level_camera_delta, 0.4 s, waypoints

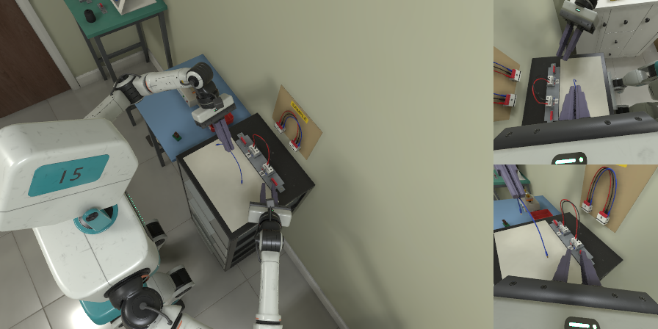R 163 1039 401, 8 56 83, 100 0 -10, 23. L 21 953 511, 36 82 -44, -77 0 -63, 3. Base. Camera 1128, 8 90 42, 100 -8 0

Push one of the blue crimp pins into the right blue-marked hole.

R402533511495508488500 L500500500500500500503 B500500500
